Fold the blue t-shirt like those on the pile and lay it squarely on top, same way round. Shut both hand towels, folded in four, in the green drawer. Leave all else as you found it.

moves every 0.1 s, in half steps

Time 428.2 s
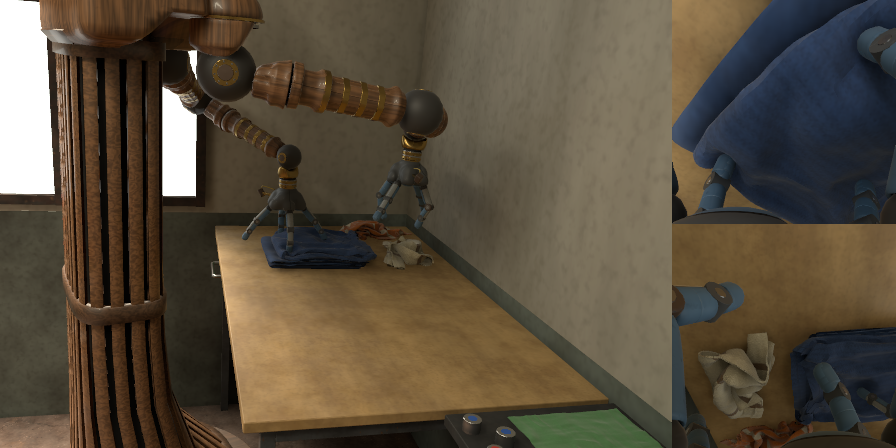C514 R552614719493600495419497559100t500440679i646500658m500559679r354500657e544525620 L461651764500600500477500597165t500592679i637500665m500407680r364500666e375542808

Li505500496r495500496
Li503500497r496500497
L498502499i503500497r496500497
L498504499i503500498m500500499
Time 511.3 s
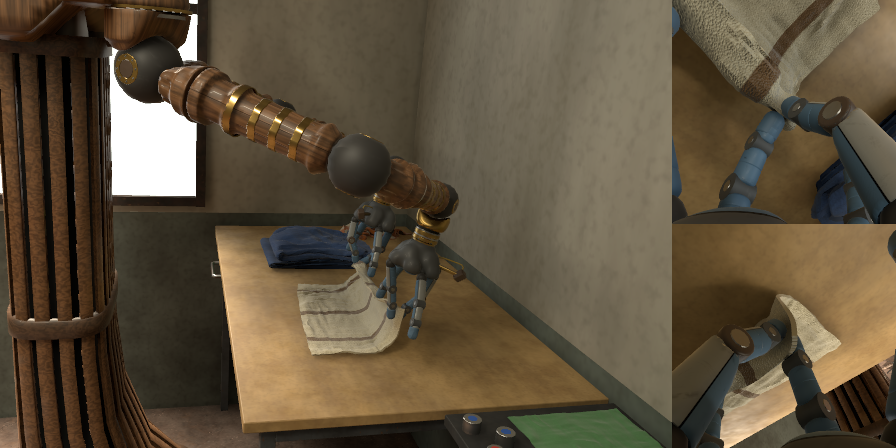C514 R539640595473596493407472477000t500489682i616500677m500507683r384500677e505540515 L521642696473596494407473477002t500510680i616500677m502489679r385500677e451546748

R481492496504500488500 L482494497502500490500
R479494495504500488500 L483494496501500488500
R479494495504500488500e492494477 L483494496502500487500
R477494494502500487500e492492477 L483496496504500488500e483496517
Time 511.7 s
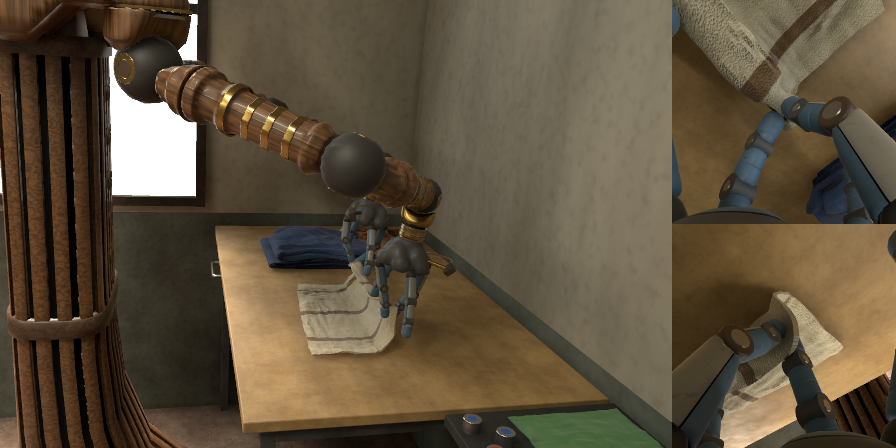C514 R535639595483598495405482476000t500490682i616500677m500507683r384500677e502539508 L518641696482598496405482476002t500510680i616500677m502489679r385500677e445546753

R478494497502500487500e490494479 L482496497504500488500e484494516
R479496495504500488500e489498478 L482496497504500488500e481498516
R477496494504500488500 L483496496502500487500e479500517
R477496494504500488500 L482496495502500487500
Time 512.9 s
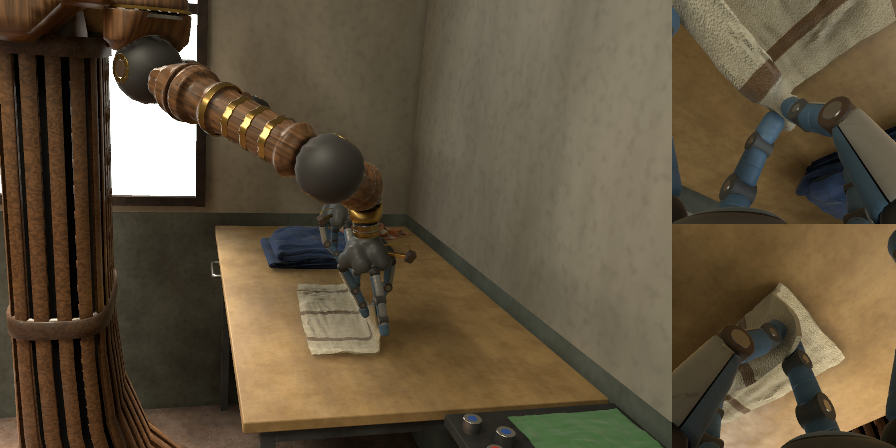C514 R522638592513599502404513476000t500490681i616500677m500507683r384500677e493539492 L509640693512599503404513476001t500509679i616500677m502488679r385500677e429547764

R475506494505500486500 L478504497505500486500
R477508494505500486500 L479506495505500486500
R476510496504500488500 L480508493504500488500
R476512496502500487500 L479510495502500490500
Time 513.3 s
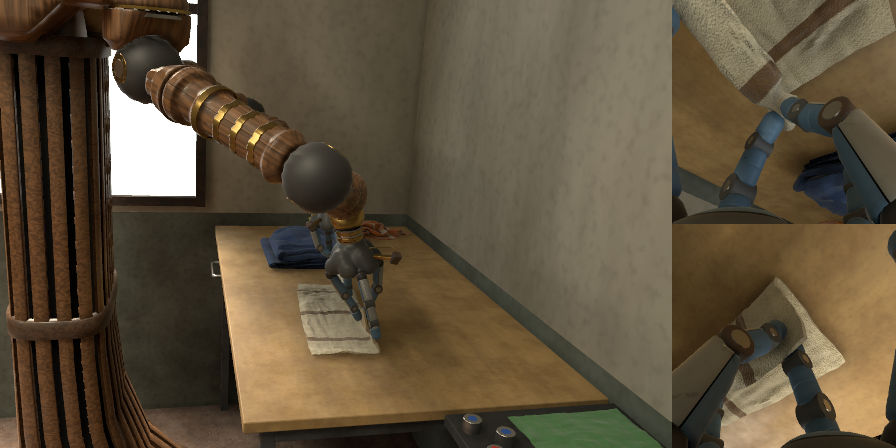C514 R518639591521598505405522477000t500490681i616500677m500508683r384500677e488542488 L505641692521598506405522476001t500509679i616500677m502488679r385500677e425548766

R476514496502500487500 L478510497502500490500
R477514494502500490500 L481512496504500488500
R477512494502500490500 L481512496504500488500
R476514496504500488500 L481512496504500488500
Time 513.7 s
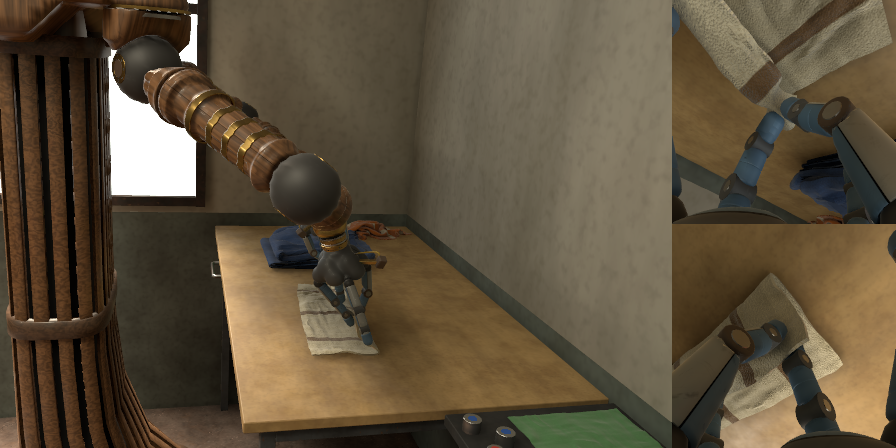C514 R513643590531595507408532477000t500490681i616500677m500508683r384500677e484547485 L501644692530595508408532477001t500509679i616500677m502488679r385500677e419552767

R478514497502500487500 L482510495502500490500
R479514495501500488500 L483510496502500490500
R479514495502500490500 L482512495502500490500
R481516496502500490500 L483514496502500490500
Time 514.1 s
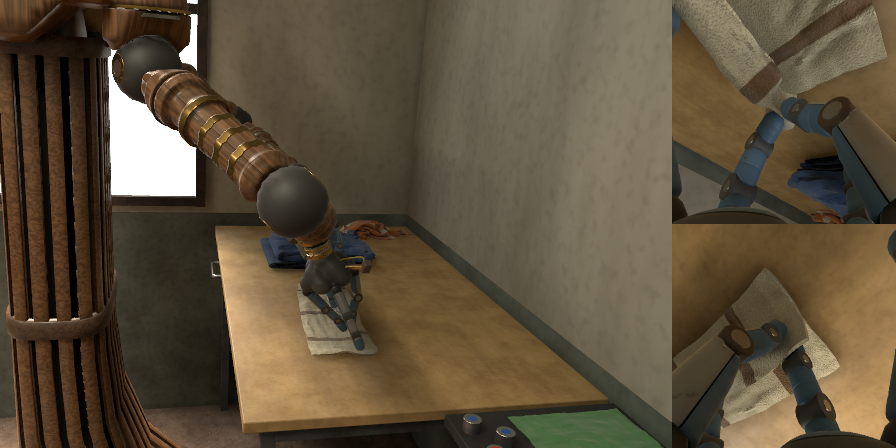C514 R509646589539592509411540478000t500491681i616500677m500508683r384500677e480551483 L498647691538592510411539478001t500509679i616500677m502488680r385500677e414556767

R481518496502500490500 L482516497502500490500e483514500
R481520496502500490500 L483516496502500490500
R481520496502500490500 L485516497502500490500
R482520495501500491500 L485516497501500491500
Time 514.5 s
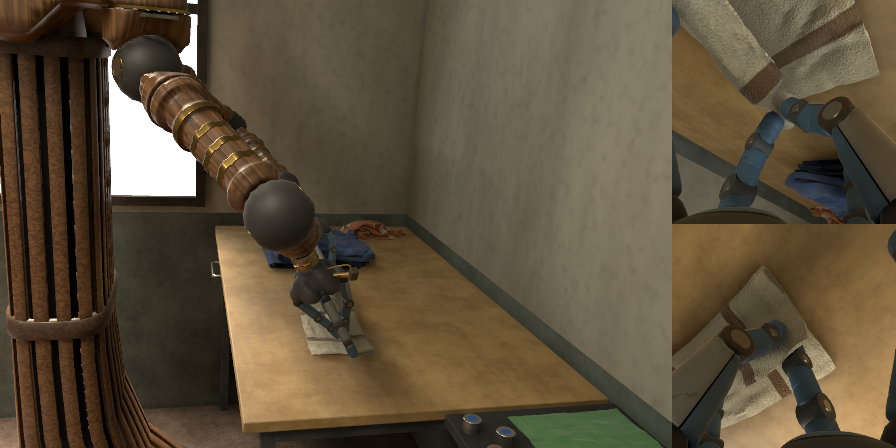C514 R506650588546588511414547478000t500491681i616500677m500508683r384500677e475557482 L495651690545589512414546479001t500509679i616500677m501488680r385500677e410560767

R483518496503500492500 L487514498501500491500
R490510498 L492508497
R496502499
hold
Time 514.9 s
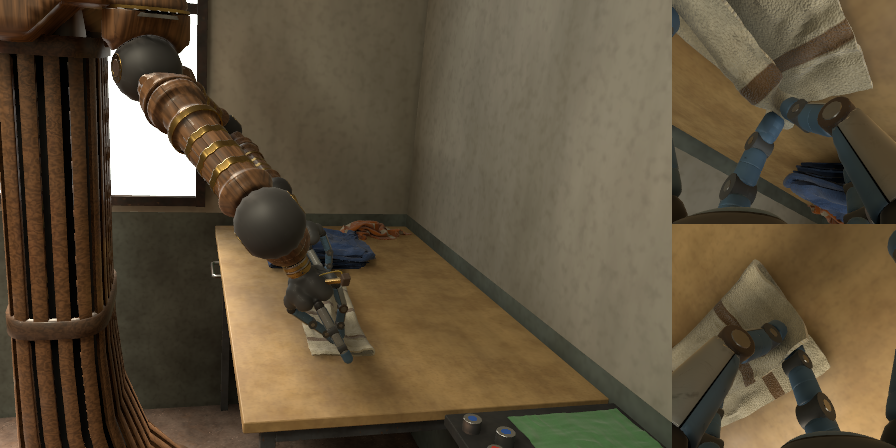C514 R504653588549586512416550479000t500491681i616500677m500508683r384500677e473559481 L493653689548587512416550479001t500509679i616500677m501488680r385500677e407563766

hold
hold
L497498500
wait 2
R496500499 L496500499
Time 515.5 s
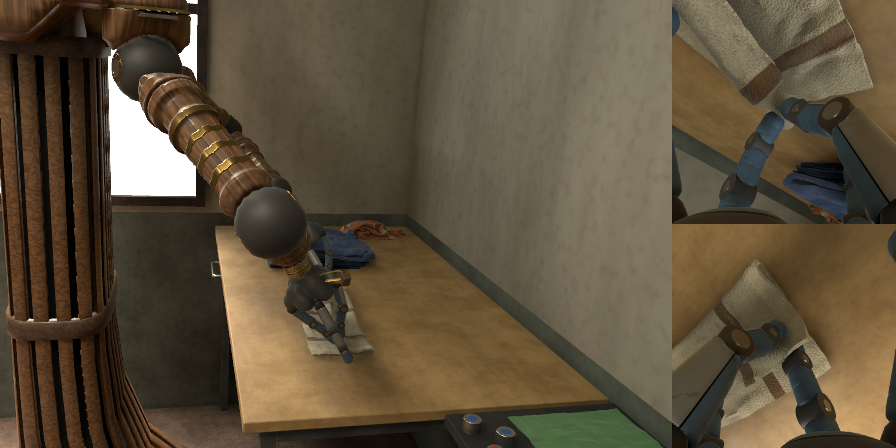C514 R504653588549587512416550479000t500491681i616500677m500508683r384500677e473559481 L494653690548587512416550479001t500509679i616500677m501488680r385500677e407562766

R493502500 L491502499
R490502500 L490502498
R488502499 L488502496
R488504499 L488504496
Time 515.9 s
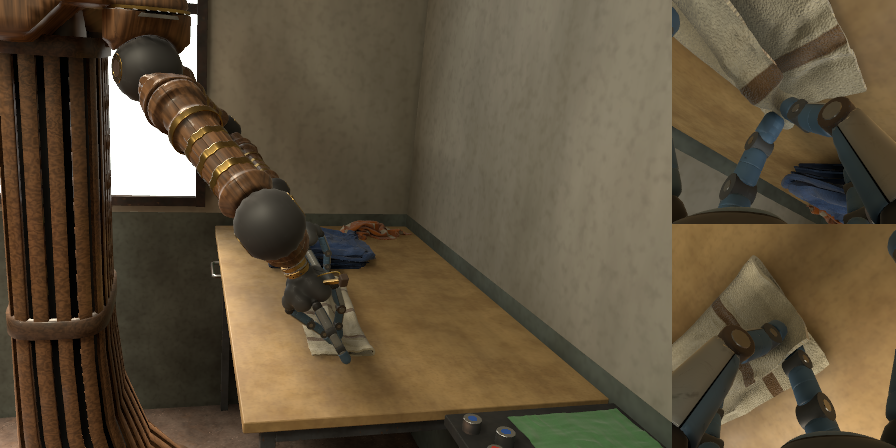C514 R503653588549587512416550479000t500491681i616500677m500508683r384500677e472560481 L492653689548587512416550479001t500509679i616500677m501488680r385500677e406563766

R488504499 L487504498
R488504499 L487504498
R488504499 L488504496
R488504499 L488504496
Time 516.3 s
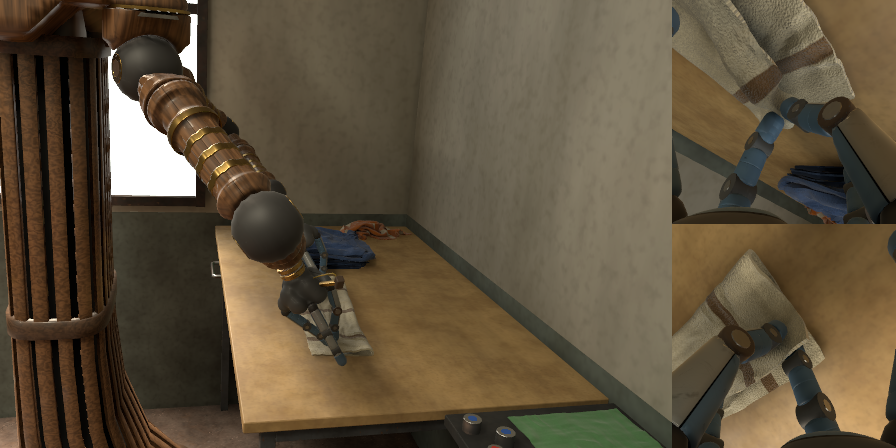C514 R500655588549587512416550479000t500491681i616500677m500508683r384500677e471561481 L489655689548587512416550479001t500509679i616500677m501488680r385500677e405564766

R487504501 L488504496
R487504501 L487504498
R488504499 L487504498
R491504499 L488502496e503498500
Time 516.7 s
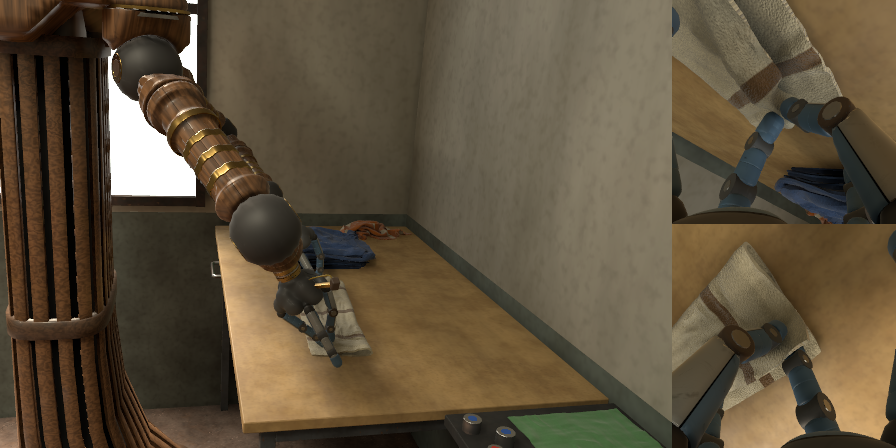C514 R498656588549587512416550479000t500491681i616500677m500508683r384500677e471562481 L487656688548587512416550479001t500509679i616500677m501488680r385500677e403565766

R491502499 L490502498
R490502500 L490502498
R492502501 L490502498
hold
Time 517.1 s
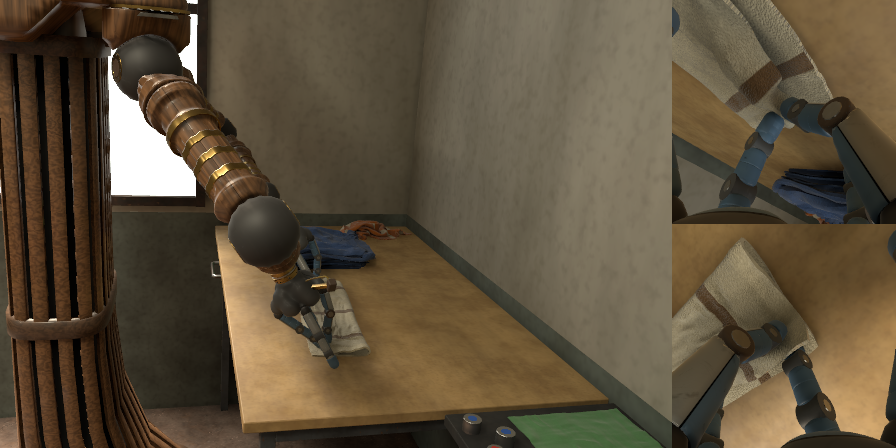C514 R497656588549587512416550479000t500491681i616500677m500508683r384500677e470563482 L485656688548587512416550479001t500509679i616500677m501488680r385500677e403565766

hold
hold
R497498498t500517490
R494498498t500510493i507500497m500483491r494500497 L494498498t500493495i507500497m499513491r493500496
R492498497t500491498i517500491m500503496r483500491 Lt500508499i516500491m499497497r483500491
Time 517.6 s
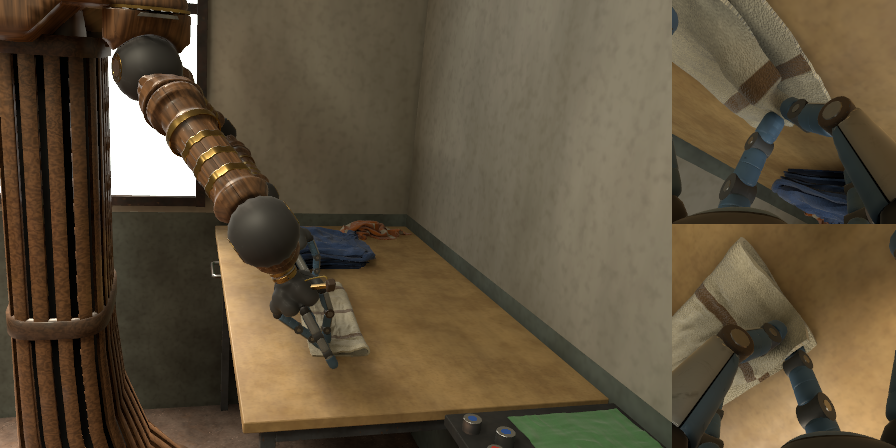C514 R496656588549587512416550479000t500490681i619500676m500509683r382500676e470563481 L484656687548587512416550479002t500509679i619500675m501488679r382500676e403565766

R494496498t500482498i521500488m500520498r477500487 L494498498t500518500i522500487m499485499r477500486
R494496498t500480500i522500485m500522498r479500487e496504499 L494496498t500521500m498482500r480500486
R494496498t500484500i516500487m500524498r486500489 L494496498t500516501i513500491m499483502r485500488
R493498500t500494500i508500493m500511499r493500494 L494496498t500506500i510500492m500492501r490500492
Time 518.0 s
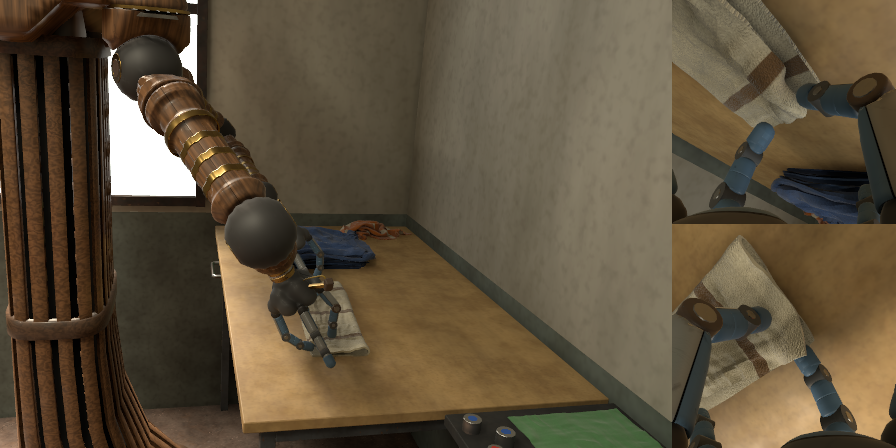C514 R495656588549587512416550479037t500471680i641500662m500527680r359500662e469563481 L484656687548587512416550479037t500529678i638500664m500473678r360500662e402565766

R493496500t500499499i505500496m500503499r495500496 L493496500i508500494r495500496
R490494498 L488496499r497500498
R486492495t500501500r496500496 L484494501
R485492494 L482492502
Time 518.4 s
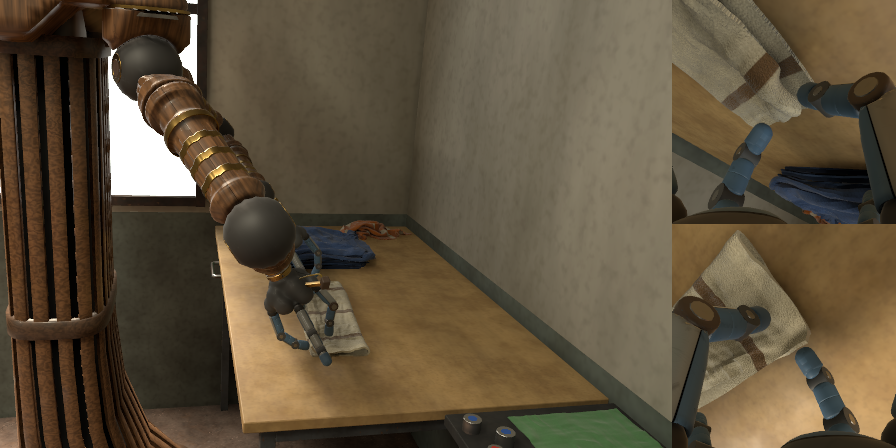C514 R493655587549587512416550479041t500470679i646500657m500530679r355500659e469563480 L481655687548587512416550479040t500530679i646500657m500470679r353500657e401565767

R484492491 L480490501
R481488492 L480488498
R479484492 L478484500
R479482492 L478480500
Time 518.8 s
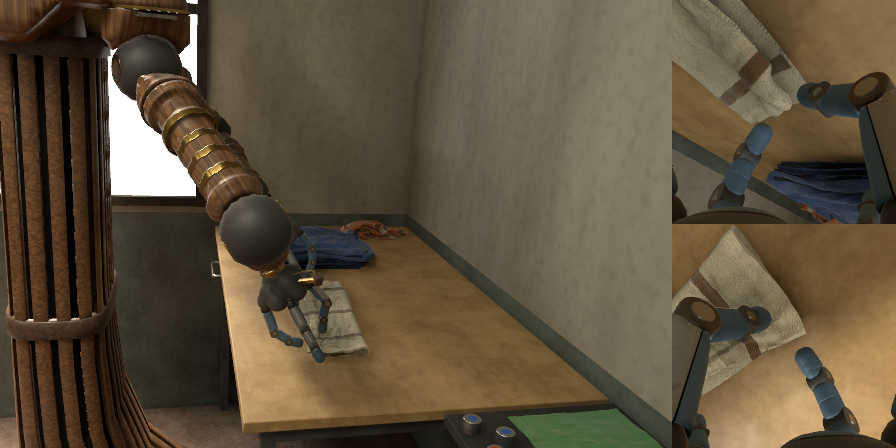C514 R489652585549587512416550479040t500470679i646500657m500530679r354500657e468562478 L477652687548587512416550479040t500530679i646500658m500470679r354500657e398564768

R480480493e491498491 L480480498
R487482494500502503500 L485482497499502504500
R495482494500506507500 L489482495500504507500e518480505
R500480493500508510500 L493482495500504510500
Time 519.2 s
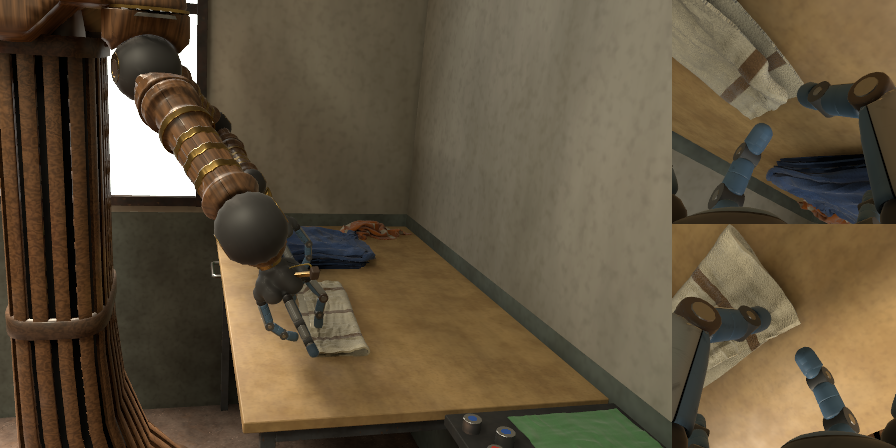C514 R487648584546588511414547482040t500470679i646500657m500530679r354500657e466560477 L474648686545588511414547480040t500530679i646500658m500470679r354500657e398561769

R500480493502510511500 L492480497500504510500
R500478493502510511500 L489478495499506512500
R499476492501510513500 L490474493499506512500
R499474492501510513500 L490474493499504512500
